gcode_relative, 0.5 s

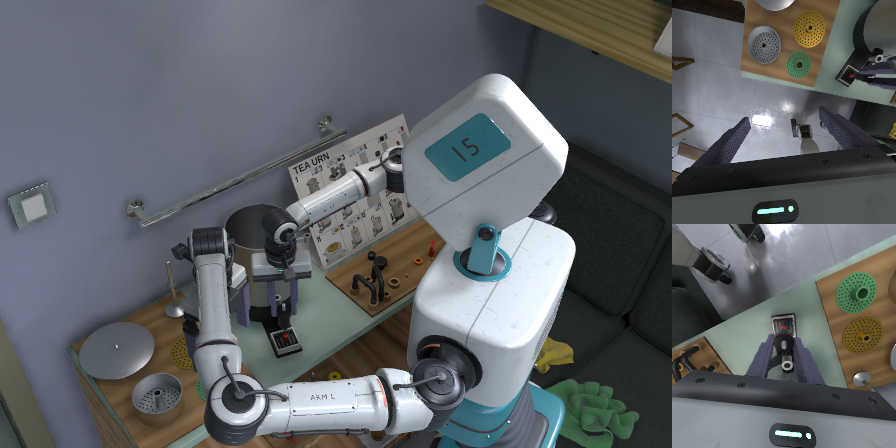R 513 -19 129, 0 -1 -100, 80 60 0, 35. L 478 240 291, 0 0 -100, 0 -100 0, 128. Base. Camera -160 923 1384, 37 -66 -65, -86 -51 1

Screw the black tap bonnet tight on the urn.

T1 G91 G1 X-0.1 Y0.0 Z0.0 A0.1 B-0.3 C-0.6 S45.7
